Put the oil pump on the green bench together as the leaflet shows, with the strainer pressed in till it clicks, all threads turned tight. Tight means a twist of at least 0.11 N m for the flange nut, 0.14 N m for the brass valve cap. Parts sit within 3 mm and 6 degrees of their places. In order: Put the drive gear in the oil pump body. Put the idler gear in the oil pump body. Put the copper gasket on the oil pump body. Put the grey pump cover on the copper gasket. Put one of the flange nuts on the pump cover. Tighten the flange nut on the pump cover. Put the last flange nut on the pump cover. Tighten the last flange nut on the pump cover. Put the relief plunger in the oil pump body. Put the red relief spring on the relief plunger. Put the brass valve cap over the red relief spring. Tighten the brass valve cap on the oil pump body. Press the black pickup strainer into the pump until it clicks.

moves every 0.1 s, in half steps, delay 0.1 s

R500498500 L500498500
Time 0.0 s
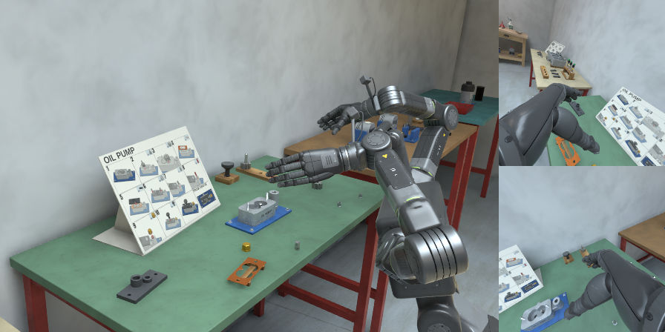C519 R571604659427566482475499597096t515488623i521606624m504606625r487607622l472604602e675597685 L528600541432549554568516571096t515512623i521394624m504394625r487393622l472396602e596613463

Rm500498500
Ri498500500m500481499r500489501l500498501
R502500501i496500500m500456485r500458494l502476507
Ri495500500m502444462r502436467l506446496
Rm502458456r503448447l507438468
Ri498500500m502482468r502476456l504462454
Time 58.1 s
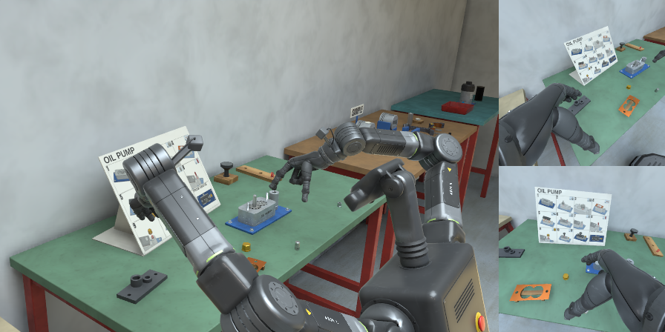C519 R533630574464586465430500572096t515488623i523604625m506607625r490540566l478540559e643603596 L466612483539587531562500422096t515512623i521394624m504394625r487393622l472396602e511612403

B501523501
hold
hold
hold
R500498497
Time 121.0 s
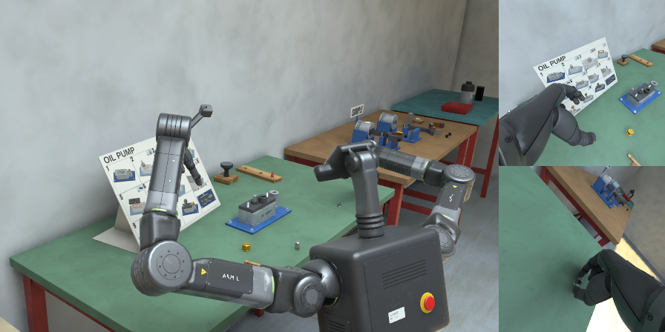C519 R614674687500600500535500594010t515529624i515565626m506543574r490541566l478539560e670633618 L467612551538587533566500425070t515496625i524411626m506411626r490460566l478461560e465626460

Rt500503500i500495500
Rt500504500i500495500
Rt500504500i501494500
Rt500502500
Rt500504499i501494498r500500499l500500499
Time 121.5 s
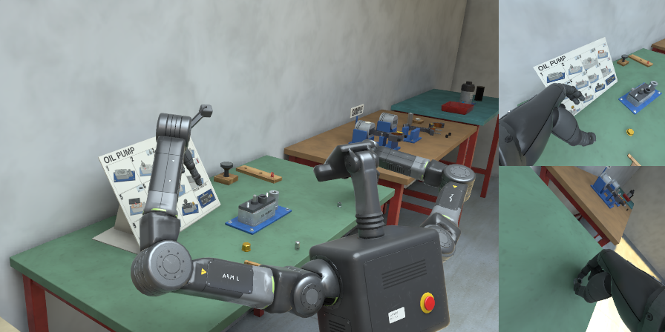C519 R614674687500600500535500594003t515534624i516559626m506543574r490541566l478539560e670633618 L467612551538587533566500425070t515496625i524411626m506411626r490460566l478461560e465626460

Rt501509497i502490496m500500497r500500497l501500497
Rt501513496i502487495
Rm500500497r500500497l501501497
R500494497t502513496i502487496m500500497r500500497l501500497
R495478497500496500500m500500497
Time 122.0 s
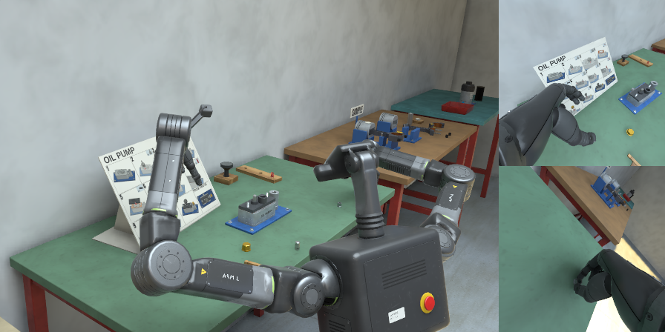C519 R614674687500600500535500594001t515534624i516557625m506544571r490540563l479539557e670633618 L467612551538587533566500425070t515496625i524411626m506411626r490460566l478461560e465626460

R487460491502488501500m500500497r500500497l500500498e495480497
R473458483502478501500e498484496
R459466475500468500500m500500497r499500497l500500498e497488498
R453474474500462500500
R451472472499460502500m500500497r500501498l500501498
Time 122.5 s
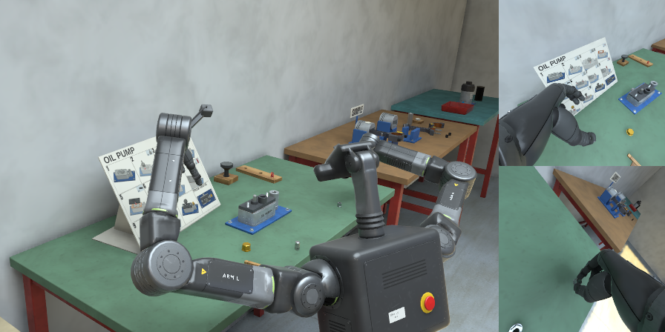C519 R609667684500600500521500598001t515534624i516557626m506544567r490540559l479540554e670631617 L467612551538587533566500425070t515496625i524411626m506411626r490460566l478461560e465626460

R454474472499460502500
R454474472500460500500m500501497r500501499
R454476472500460500500
R451478472500460500500r499501499l500501499
R451480472499462502500e489490502
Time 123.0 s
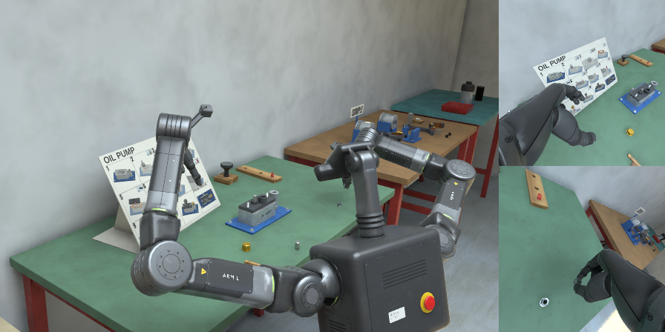C519 R596660677500600500484500599001t515534624i516557626m506545563r490541557l479541552e669629617 L467612551538587533566500425070t515496625i524411626m506411626r490460566l478461560e465626460

R451480472500462503500e486488502
R453482474502460501500r500501499
R453484474500460500500
R453486474499462502500
R452486471499460502500
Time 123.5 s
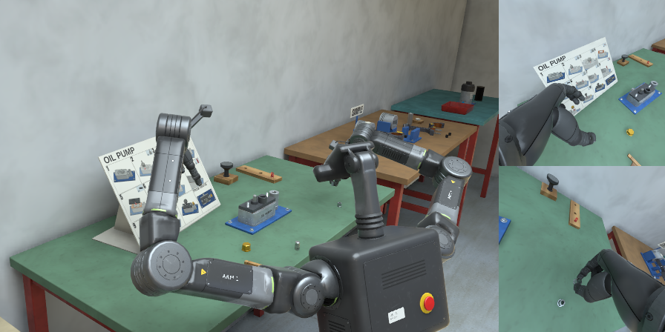C519 R583656670500600500451500587001t515534624i516557626m506545563r490542556l478542551e665627618 L467612551538587533566500425070t515496625i524411626m506411626r490460566l478461560e465626460

R452486471500460500500
R451486472500460500500
R451488472500462500500e470496511
R451488472499462502500e470490508
R454486472499462502500e469496510
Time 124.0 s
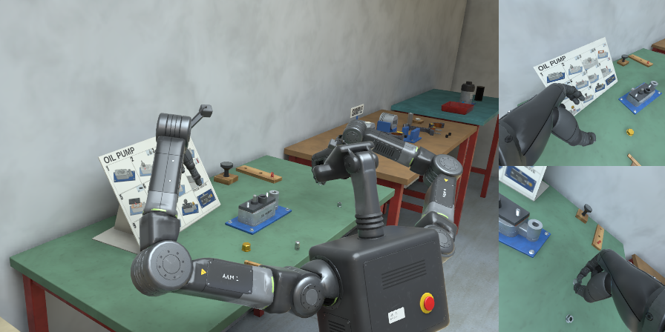C519 R569653663501600500423501564001t515534624i516557626m506545563r490543556l478542551e659627621 L467612551538587533566500425070t515496625i524411626m506411626r490460566l478461560e465626460

R454486472500460503500e465498512
R451488472500460500500
R451486472500460500500t503513496
R452490471500460500500
R452490471499462502500
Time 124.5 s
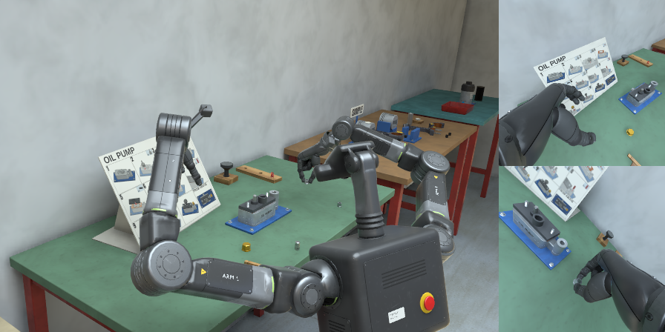C519 R556650656501600500406501533001t515534624i517557626m506545563r490543556l478542551e649625624 L467612551538587533566500425070t515496625i524411626m506411626r490460566l478461560e465626460

R448490470499462502500
R446492469499460502500
R444496468500460500500e435500505
R443496467502462501500
R441498465502462501500
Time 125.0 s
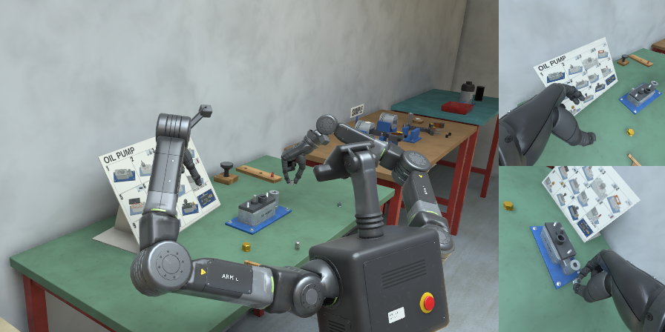C519 R542649649500600499400500498001t516534624i517557626m506545563r490543556l478542551e634626626 L467612551538587533566500425070t515496625i524411626m506411626r490460566l478461560e465626460

R440500464500462500500
R440502467500464500500
R448502470499468502500
R463508479499476502500
R479512485500484500500e467506494
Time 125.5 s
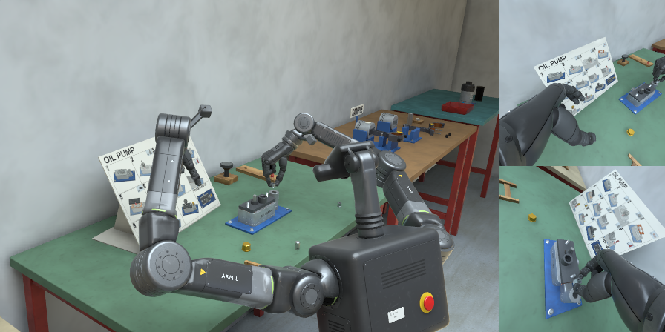C519 R526649640500600499406500466001t516534624i517557626m506545563r490543556l478542551e615628625 L466612551538587533566500425070t515496625i524411626m506411626r490460566l478461560e465626460

R493508493e485500497
Re494498498
hold
R503498500
hold
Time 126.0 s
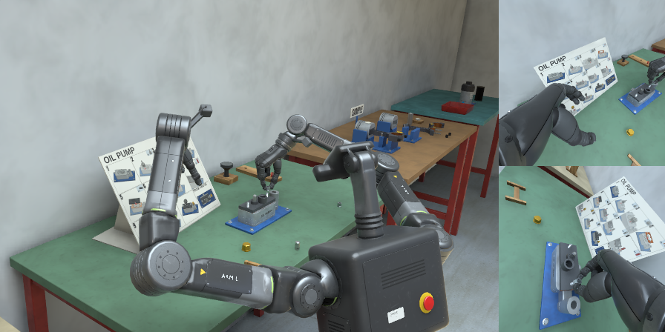C519 R523651638500600499409500459001t516534624i517557626m506545563r490543556l478542551e611628624 L467612551538587533566500425070t515496625i524411626m506411626r490460566l478461560e465626460

R500506500
R500510500502500501500
R500514500
R503514500
R503514500
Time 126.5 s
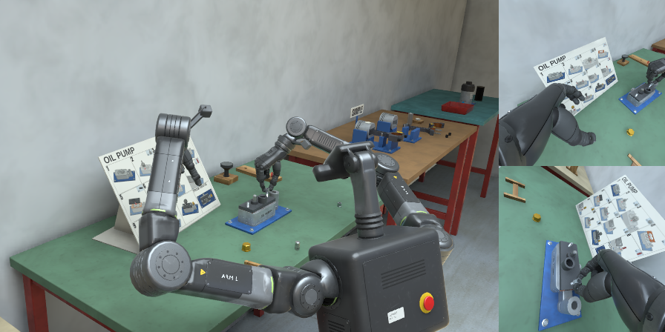C519 R522653639500600500409500459001t516534624i517557626m506545563r490543556l478542551e612629625 L466612551538587533566500425070t515496625i524411626m506411626r490460566l478461560e465626460

R503512500
hold
hold
R503500500500514500500
R503500500500534500500
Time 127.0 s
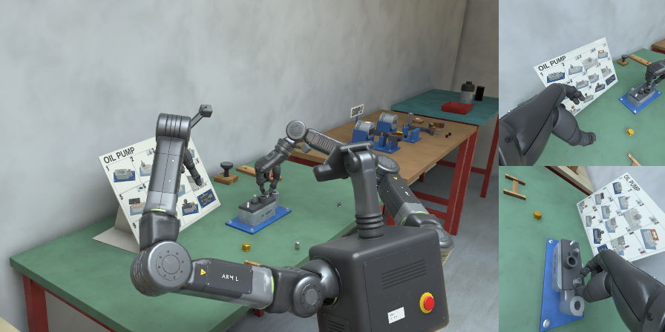C519 R522656639500600500409500459002t517534624i517557626m506545563r490543556l478542551e612631626 L467612551538587533566500425070t515496625i524411626m506411626r490460566l478461560e465626460

R504500501500566500500e550472499
R504500501500590500500
R504500501502600501500e541434477
R504500501502600501500e517424466
R504500501500602500500
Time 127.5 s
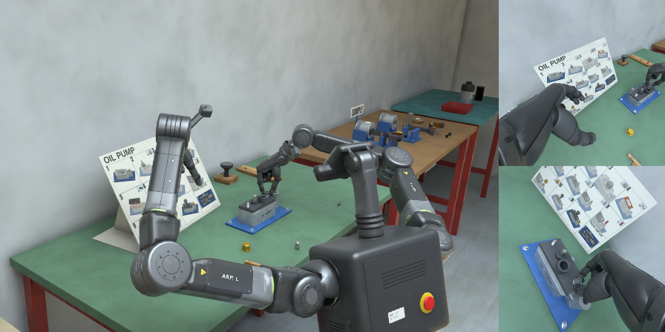C519 R523656639501600500402500519001t516534624i517557626m506545563r490543556l478542551e622621624 L467612551538587533566500425070t515496625i524411626m506411626r490460566l478461560e465626460

R504500501499606502500e469426451
R504500501499608502500
R504500501500610500500
R504500501500610500500e412488465
R504500501501610498500e405518479
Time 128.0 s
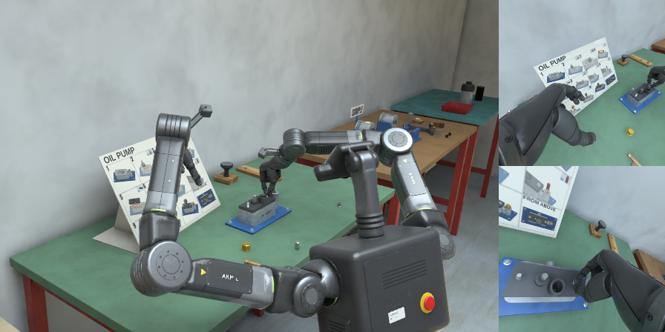C519 R523656639500600500457500590002t516534625i517556626m506545563r490543556l478542551e614604612 L467612551538587533566500425070t515496625i524411626m506411626r490460566l478461560e465626460

R503500500500584500500
R504500498500542500500t501515495i501490496
hold
hold
Rt503514496i501491497
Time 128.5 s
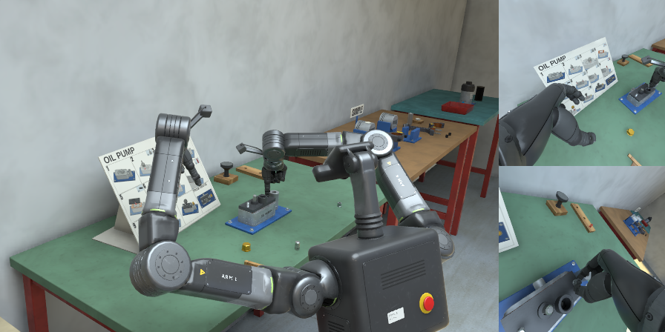C519 R524656639500600501514499599002t515533625i516556625m506545563r490543556l478542551e600606608 L466612551538587533566500425070t515496625i524411626m506411626r490460566l478461560e465626460

R501500498498498499500t501507498i500496498
R502498497498494499500t500499500i501500500
R502498497498488499500i500501500
R502496497499478502500t500498500i500501500
R502494497499448502500t500498500i500502500
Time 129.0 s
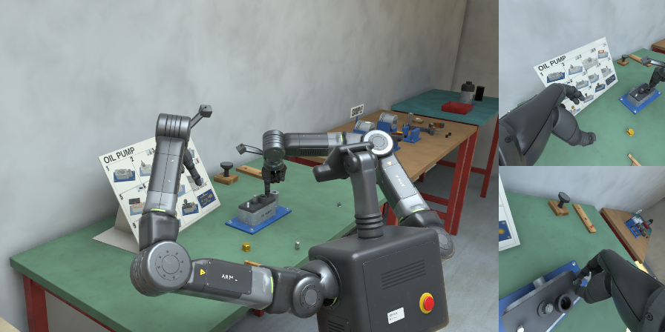C519 R523656639501600500510500600004t515532625i516557626m506545563r490543556l478542551e601606608 L467612551538587533566500425070t515496625i524411626m506411626r490460566l478461560e465626460

R503492500499418502500t500497500i500503500
R503492500500402500500t500497500i499507500m500500502r500498503l500499501e576526545
R503496500500398500500t500499500m500499507r500498506l501498505e570536543
R501498498499398502500i499504500m500499505r500498506l500499504
R501500498499400502500m500497505r500500503l500499503
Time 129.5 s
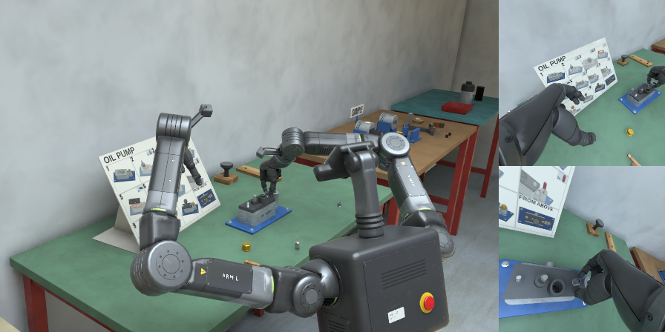C519 R523655638501600501444500583011t515528625i516564626m506544565r490541559l478540552e617611617 L467612551538587533566500425070t515496625i524411626m506411626r490460566l478461560e465626460

R502496501499400502500m500498504r500500502l500500502
R502498501499400502500r500500502e505560528
R503500502499400502500r500499503l501500502
R503500500499398502500m500501502r500500502
R501504498500398500500r500500502l500500502
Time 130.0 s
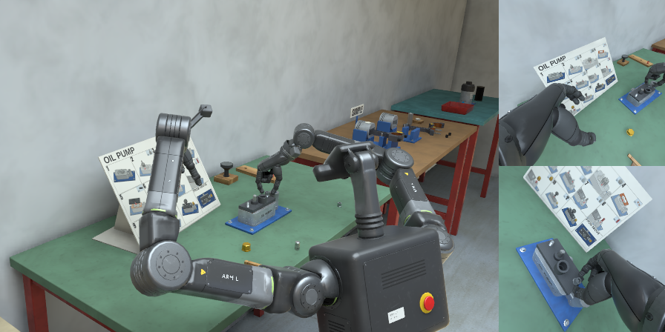C519 R523655639500600500400500507010t515529625i515566626m506542572r490540564l478540557e622626626 L467612551538587533566500425070t515496625i524411626m506411626r490460566l478461560e465626460

R501504498500404500500l500500502
R501502498499438502500m500501501r500500501
Rm500501501
hold
hold
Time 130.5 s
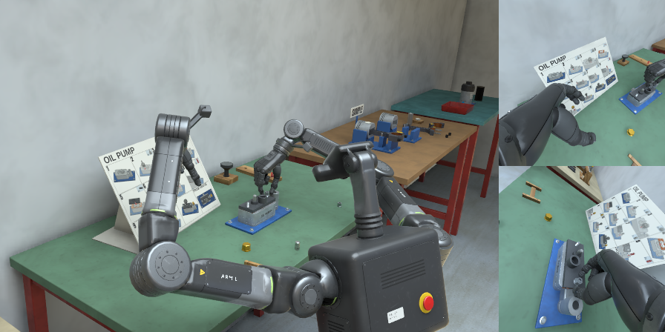C519 R523656638500600499415499447010t515529625i515566626m507543573r490540566l478540559e608634626 L466612551538587533566500425070t515496625i524411626m506411626r490460566l478461560e465626460

hold
hold
R503500500
R504500501
hold
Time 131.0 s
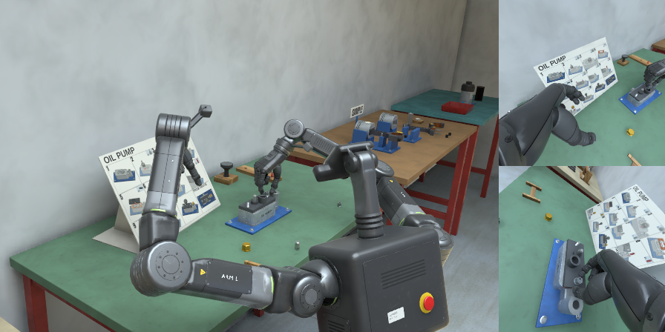C519 R523656639500600500415500447010t515529625i515566626m507543574r490540566l478540559e608634626 L466612551538587533566500425070t515496625i524411626m506411626r490460566l478461560e465626460

hold
hold
Rt500503500i500496500
Rt500506500i500494500
R501496498500502500500i500494500
Rt500505500i501495500e501490496
